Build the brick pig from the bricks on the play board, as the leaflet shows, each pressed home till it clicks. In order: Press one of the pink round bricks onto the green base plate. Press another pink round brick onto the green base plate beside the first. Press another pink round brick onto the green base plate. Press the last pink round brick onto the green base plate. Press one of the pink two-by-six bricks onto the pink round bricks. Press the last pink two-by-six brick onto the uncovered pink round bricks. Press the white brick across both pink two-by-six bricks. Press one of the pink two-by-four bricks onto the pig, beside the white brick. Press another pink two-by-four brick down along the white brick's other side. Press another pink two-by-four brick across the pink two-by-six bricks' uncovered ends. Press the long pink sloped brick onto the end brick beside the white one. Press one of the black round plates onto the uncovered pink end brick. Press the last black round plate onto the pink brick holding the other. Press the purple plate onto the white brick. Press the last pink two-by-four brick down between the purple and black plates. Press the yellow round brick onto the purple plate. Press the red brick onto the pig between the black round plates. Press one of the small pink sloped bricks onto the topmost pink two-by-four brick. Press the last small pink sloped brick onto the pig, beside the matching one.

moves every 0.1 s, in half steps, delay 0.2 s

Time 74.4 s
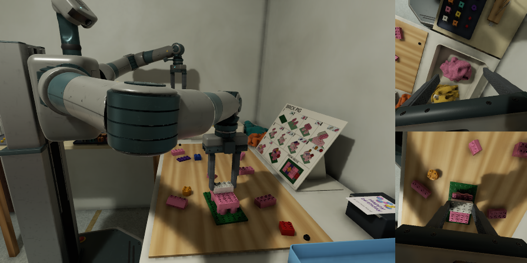C517 R521590401500600500598500521062e479517327 L470537607500600500442500581128e388490622

R496522502
R496542500
R496544500
R496538500
R496522500
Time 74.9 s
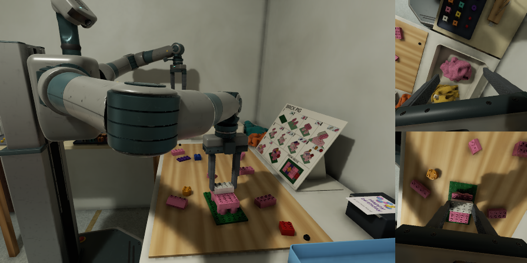C517 R522591401501600499598499521063e479518327 L469537607500600500442501581128e388490622

R496508500
R496506500
R496504500
hold
hold
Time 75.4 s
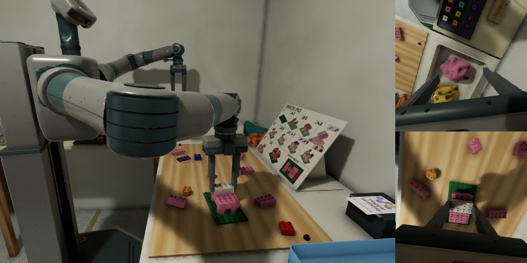C517 R522592401501600499598499521062e479518327 L470537607500600500442500581128e389490622

hold
R496504500502498502500
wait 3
R496502500502498502510
R496500500
hold
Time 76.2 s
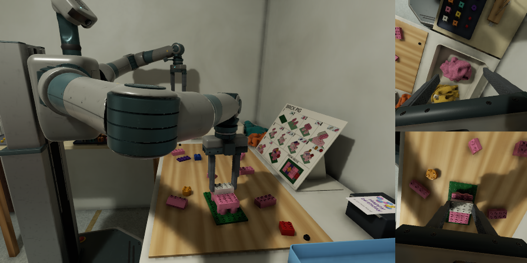C517 R522592401501600499598499521062e479518327 L470537607500600500442500581128e388490622

R498492500
R498472500500500500500
R498450502e506478506
R491444516e512474512
R481452539500498500500e525478523
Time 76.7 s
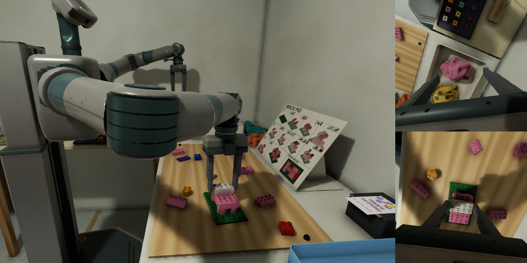C517 R522590401500600500598500522072e479517327 L470537607500600500442500581128e388490622

R468468571500496500500e539488541
R457480597500494500510e554494562
R446490622500492500500e567496580
R440498634500490500500e575502598
R437506642500490500500e578504614
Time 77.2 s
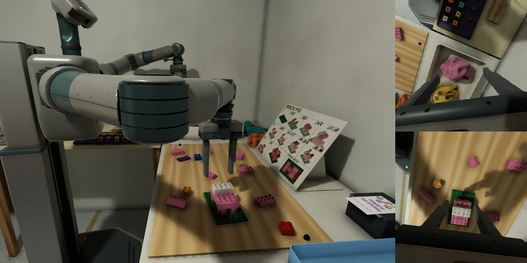C517 R517582413500600500597500524082e487514336 L470537607500600500442500581128e388490622

R435510644500490502500e576506622
R435514644502490502500e570508634
R435516644502490500500
R435518644502490500500
R435518644502490500500
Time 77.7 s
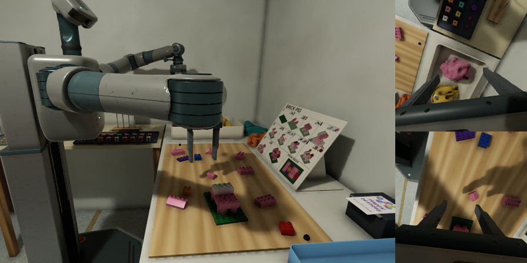C517 R504584443500600499595500531082e502515361 L470537607500600500442500581128e388490622

R435518644502490500500
R435518644502490500500e529514659
R435520644502490500500
R437520642502490500500
R440520634502492500500
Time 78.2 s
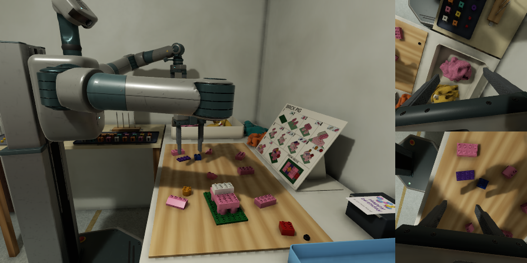C517 R491588473500600499593500537082e511518395 L470537608500600500442500581128e388490622

R446520620502492500500
R455518600502494500500
R463516577502494500500
R474512553
R483510535
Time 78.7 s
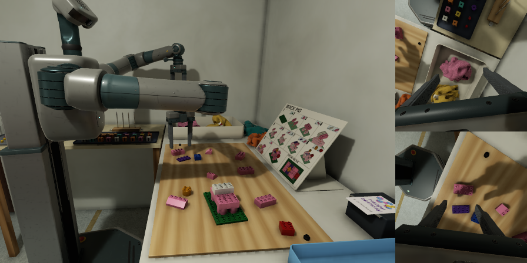C517 R480592499500600499591500542082e509522422 L470537608500600500442500581128e388490622

hold
R496502506
hold
hold
R498516498
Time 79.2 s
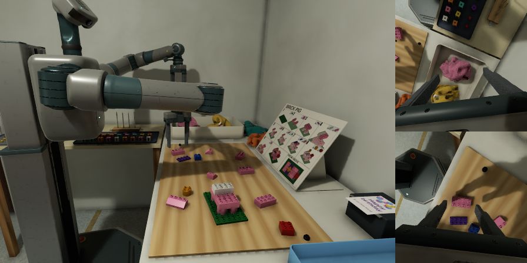C517 R477594505500600500590500544082e508523426 L470537608500600500442500581128e388490622

R498534500
R498548498
R500546498
R498532498
R498514498500500500468
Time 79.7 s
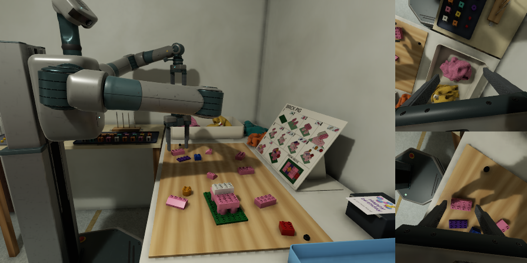C517 R477601506500600500590500544082e508527427 L470537608500600500442500581128e388490622

R498504498
hold
hold
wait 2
R498482498
R500464496
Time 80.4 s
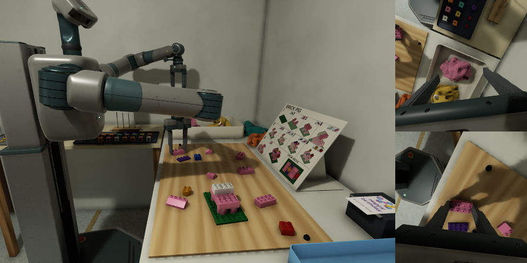C517 R477603506500600500590500544062e507528427 L470537608500600500442500581128e388490622

R505444482
R515438461500502500500
R528440429500504500500
R539446401500506500500
R548454378500508500500
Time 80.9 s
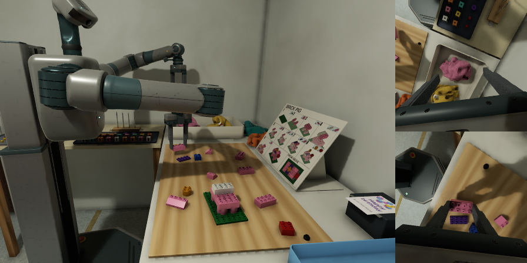C517 R479593501500600500590500543062e509522421 L470537608500600500442500581128e388490622

R554462366500508500500e507468356
R553468360498508500500
R555472358498508500500
R555476358498510500500
R555480358500510500500
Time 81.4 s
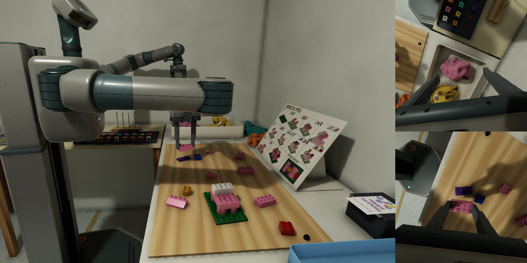C517 R490585474500600500593500538062e510516391 L470537608500600500442500581128e388491622

R555482356500510500500e459488349
R555484356498508500500e451488356
R557486356498508500500e443490360
R555490358498508500500e438492370
R555492358498510500500
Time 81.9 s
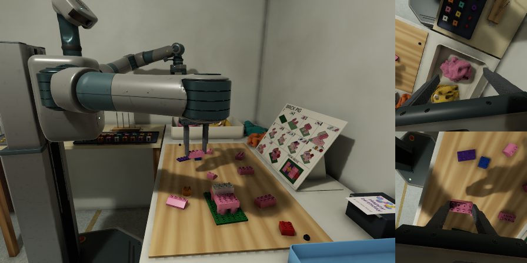C517 R502582445500600500595500532062e502514359 L470537607500600500442500581128e388490622

R555494358498510500500
R557496356500510500500
R555496358500508498500
R552500366500508498500
R546502380498508498500
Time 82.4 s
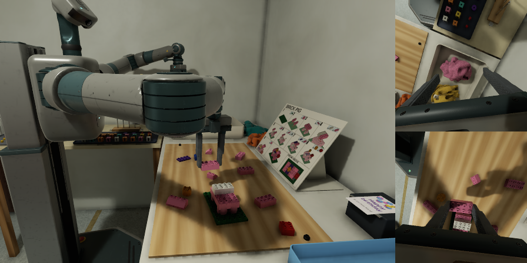C517 R513581418499600500597501526062e490514339 L470537607500600500442500581128e388490622

R539506401
R531508423498504500500e469498465
R520508445
R513508464500502500500
hold
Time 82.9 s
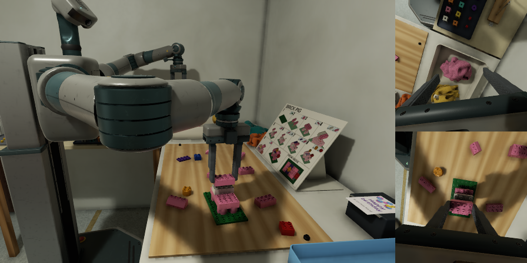C517 R522582396499600500598501522062e476514324 L470537607500600500442500581128e388490622

hold
R500500498
hold
hold
R500508498
R500522496500502498500
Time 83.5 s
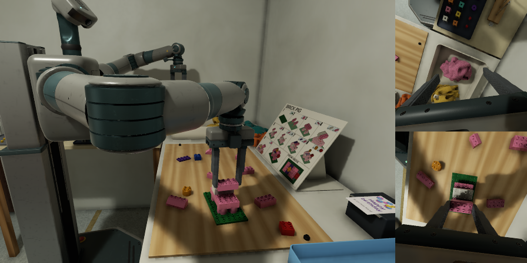C517 R523583393500600500598500521062e475514323 L470537607500600500442500581128e388490622

R498538496
R496546496
R496536498500500500500
R500520502
R504506506
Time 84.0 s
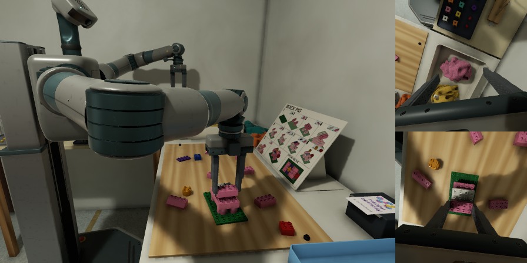C517 R523590393500600500598500520062e475517323 L470537607500600500442500581128e388490622

R502504508
R498502504
R494498500
R496498498
R498502498
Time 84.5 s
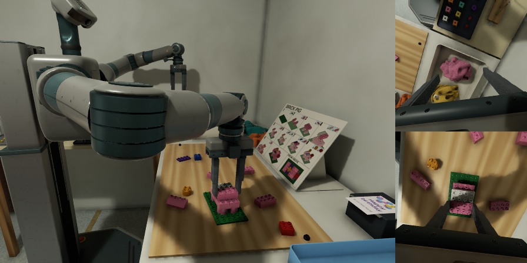C517 R523591393500600499598500520062e475517324 L470537607500600500442500581128e388490622

R498522498
R498540498
R498544498
R498538498
R498524498
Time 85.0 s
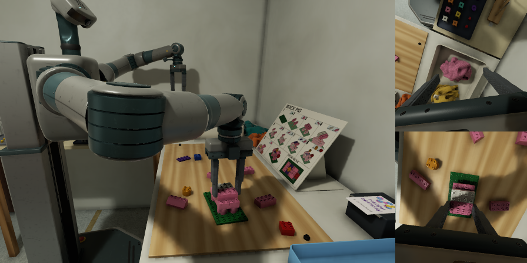C517 R523591393501600500598499520062e475518323 L469537608501600500442501581128e388490622

R498510498
R498506498
hold
hold
hold
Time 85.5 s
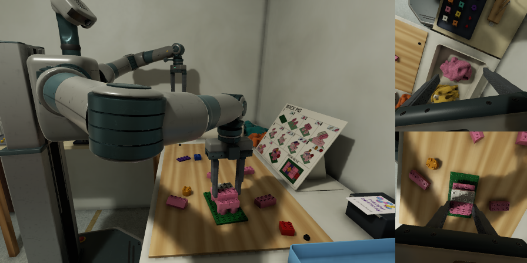C517 R523591393501600500598499520062e475518323 L470537607500600500442500581128e389490622

hold
hold
R498502498500500502510
R498498498
hold
R498490500
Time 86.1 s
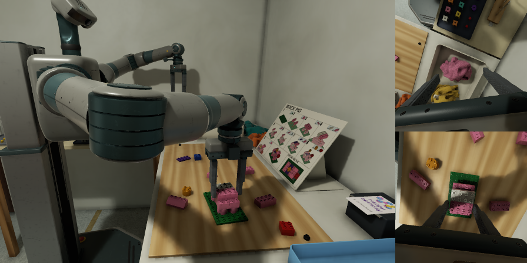C517 R523592393500600500598500521072e475518323 L470537607500600500442500581128e388490622

R498472500
R498452502
R507446518e516478513
R517456537500500500510e533480529
R532470569
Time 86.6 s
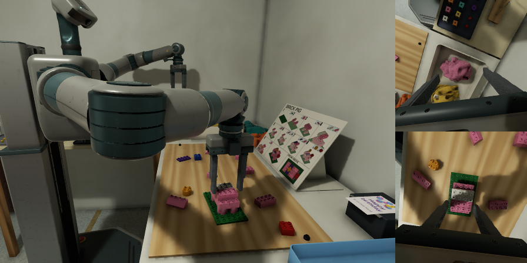C517 R524586394500600500598500520072e475516324 L470537607500600500442500581128e388490622

R545486597
R556496620500498500500
R562506632
R565516638
R567524642500498498500e580512635
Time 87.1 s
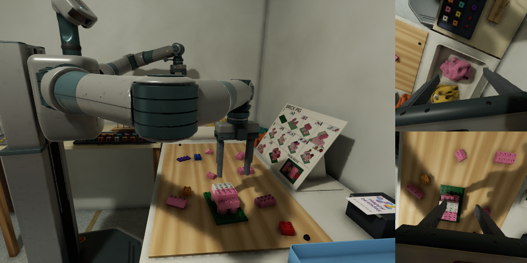C517 R533583413499600500598501521082e490515340 L470537607500600500442500581128e388490622

R567530642e573514642
R567534640e565516648
R560536628502498498500e550518634
R554536612e540518625
R541530585e525522595
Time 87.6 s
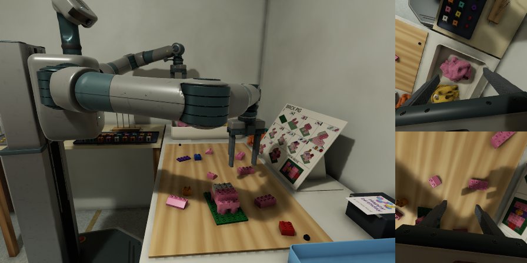C517 R547589442499600499598501522082e505517369 L470537608500600500442500581128e388490622

R528524559e516516569
R515516530e507514538
R506508512
R502502500500500498500
hold
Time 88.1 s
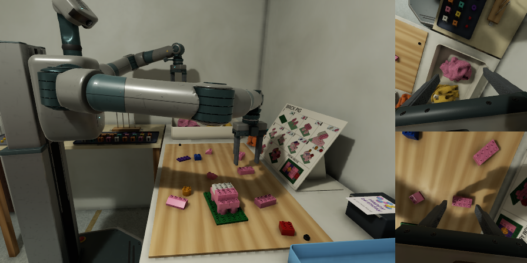C517 R553594455499600500597501522082e509520382 L470537608500600500442500581128e388490622

hold
hold
R498498498
hold
R498498496
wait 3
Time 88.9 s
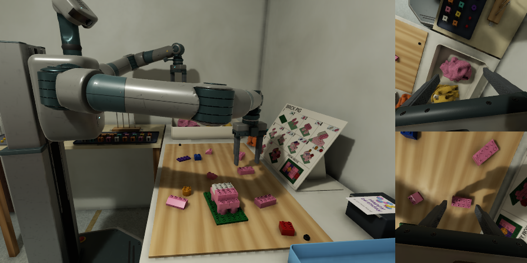C517 R553594455500600500597500523082e509520382 L470537608500600500442500581128e388490622

R500516498
R500534496
R500548496
R498546498
R498532498
R498516498500500500468
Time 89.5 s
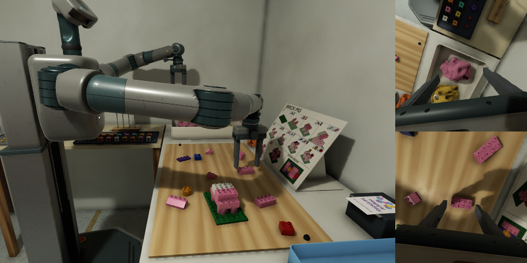C517 R554600455500600500597500523082e509524383 L470537608500600500442500581128e388490622

hold
hold
R498498498
hold
hold
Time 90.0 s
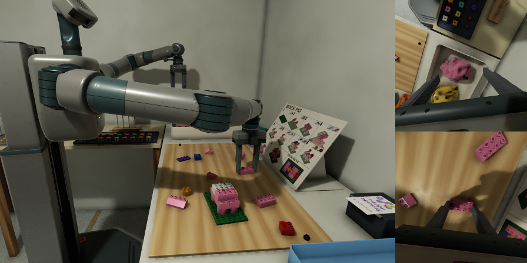C517 R553603455500600500597500523062e508525383 L470537608500600500442500581128e388490622

R498474498
R498450496
R489422484
R477410469
R462406445
R447412424
R435430406500502502500
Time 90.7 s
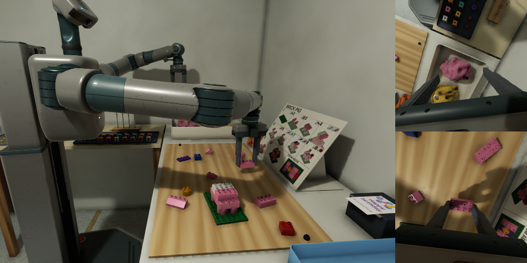C517 R551591452500600500597500522062e508518377 L470537608500600500442500581128e388490622

R427450396
R422472393500502502500
R420488391
R420502389
R420510391e432504394
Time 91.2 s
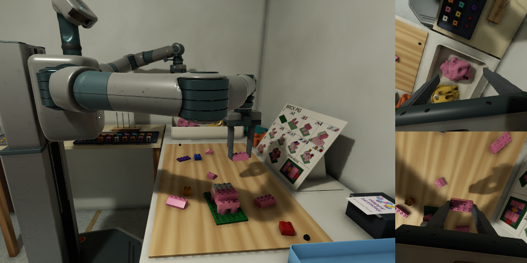C517 R538579433501600500598499522062e499513354 L470537607500600500442500581128e388490622

R427516398500502502500e435502406
R435518412
R452518434
R466516453
R481512473
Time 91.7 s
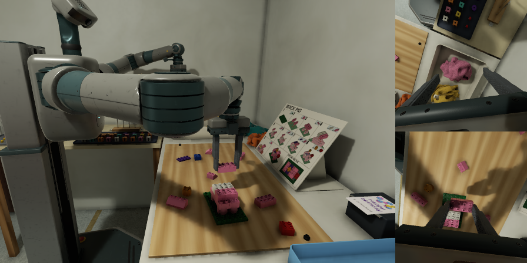C517 R523581412501600500598499521062e485514334 L470537607500600500442500581128e388490622

hold
hold
hold
R496508500
R496522502
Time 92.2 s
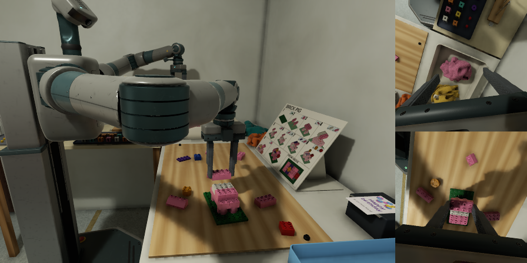C517 R520583408500600500598500521062e483515331 L470537607500600500442500581128e388490622

R498538502
R500546502
R500538500
R498520498
R496506494
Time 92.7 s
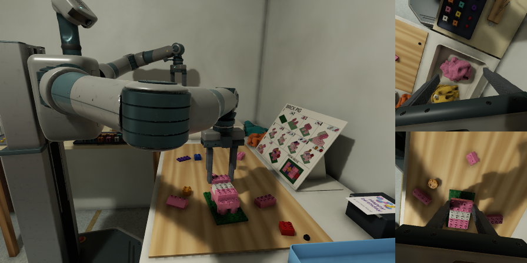C517 R520590408500600500598500521062e483518331 L470537607500600500442500581128e388490622

R494504492
R498502492
R504496496
R502498498
R498500500
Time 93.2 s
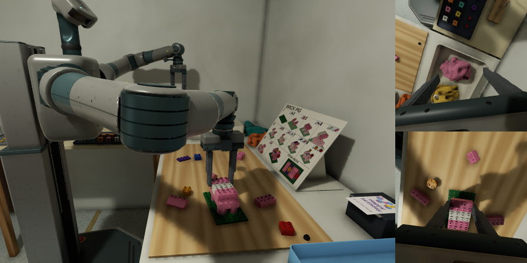C517 R520591408500600501598500521062e483518331 L470537608500600500442500581128e388490622

R496514502
R496526500
R496528500
hold
R496512500
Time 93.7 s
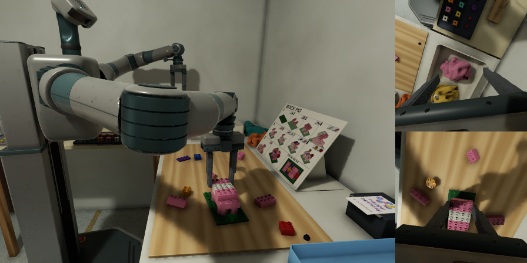C517 R520592407500600500598500521062e483518331 L470537607500600500442500581128e388490622

R496504500
R496502500
hold
R496500500
hold
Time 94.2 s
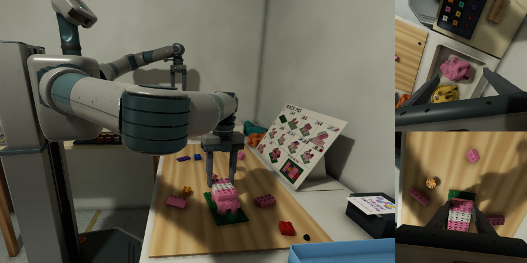C517 R520592407500600500598500521062e483519331 L470537607500600500442500581128e388490622

hold
R496500500500498500510
R496498500
hold
R500492500
R500472500
